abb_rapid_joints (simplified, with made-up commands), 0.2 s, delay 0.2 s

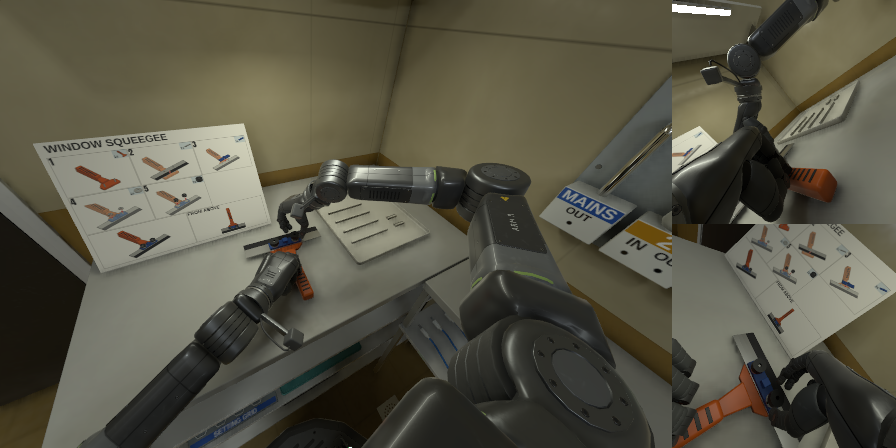R joints 99 65 -99 106 72 -49 28, 535 -278 850, 0 0 -100, 94 35 0, 33, tips 15 23 125, 24 71 125, 6 71 125, -10 40 66, -21 39 59. L joints 48 7 -70 105 10 -40 32, 421 -218 831, 32 -52 -79, -41 68 -61, 0, tips 21 -44 80, 17 -51 125, 6 -44 74, -10 -40 66, -22 -39 60. Torso joints 208. Base. Head -39 36. Camera 123 -56 1300, 55 -50 -67, -62 -78 8
T_ROB_R: MoveAbsJ [99.2,64.7,-99.0,106.2,71.9,-49.1,28.2], v10, fine, tool0;
T_ROB_R: g_MoveTo 33.1;
T_ROB_R: Set_thumb [15.2,22.9,124.7];
T_ROB_R: Set_index [23.6,70.9,125.4];
T_ROB_R: Set_middle [6.3,71.2,125.2];
T_ROB_R: Set_ring [-9.7,40.1,66.2];
T_ROB_R: Set_little [-21.1,39.3,59.4];
T_ROB_L: MoveAbsJ [47.8,7.5,-69.6,104.9,10.2,-40.0,31.9], v10, fine, tool0;
T_ROB_L: g_MoveTo 0.0;
T_ROB_L: Set_thumb [21.2,-44.4,80.4];
T_ROB_L: Set_index [16.7,-50.8,125.3];
T_ROB_L: Set_middle [6.2,-43.5,74.4];
T_ROB_L: Set_ring [-10.2,-40.0,65.9];
T_ROB_L: Set_little [-22.4,-39.1,59.7];
Set_torso [208.2];
Set_base [0.0,0.0,0.0];
Set_head [-38.8,36.4];

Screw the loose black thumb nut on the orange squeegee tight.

T_ROB_R: MoveAbsJ [97.8,64.5,-99.2,105.3,72.2,-47.4,26.9], v30, fine, tool0;
T_ROB_R: g_MoveTo 20.1;
T_ROB_R: Set_thumb [15.2,29.4,124.7];
T_ROB_R: Set_index [23.6,64.8,125.5];
T_ROB_R: Set_middle [6.3,65.1,125.2];
T_ROB_R: Set_ring [-9.7,40.0,66.2];
T_ROB_R: Set_little [-20.6,38.8,59.5];
T_ROB_L: MoveAbsJ [47.6,7.5,-69.9,104.2,10.2,-40.0,31.8], v40, fine, tool0;
T_ROB_L: Set_thumb [22.0,-43.7,80.3];
T_ROB_L: Set_index [16.7,-48.7,124.3];
T_ROB_L: Set_middle [6.2,-43.7,74.9];
T_ROB_L: Set_ring [-10.2,-40.0,65.8];
T_ROB_L: Set_little [-22.4,-39.1,59.6];
